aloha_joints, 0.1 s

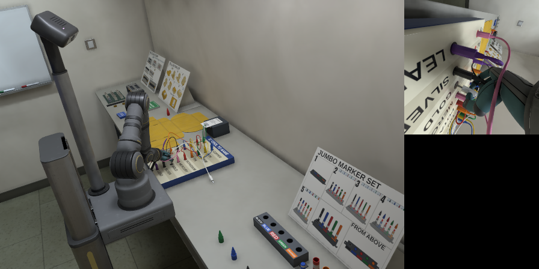R joints -52 47 14 124 -149 57 97, 334 370 68, 81 -8 -59, 9 100 0, 2, tips 14 29 90, 16 48 92, 6 38 52. Torso joints 587. Base. Camera -79 -1182 981, 32 84 -45, 90 -42 -14
[-0.905, 0.815, 0.246, 2.156, -2.595, 0.999, 1.700, 0.03, 0.014, 0.029, 0.090, 0.016, 0.048, 0.092, 0.006, 0.038, 0.052, 0.587, 0.000, 0.000, 0.000]

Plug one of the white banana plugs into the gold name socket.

[-0.914, 0.802, 0.268, 2.164, -2.518, 0.989, 1.696, 0.00, 0.016, 0.043, 0.083, 0.018, 0.034, 0.084, 0.006, 0.038, 0.052, 0.587, 0.000, 0.000, 0.000]
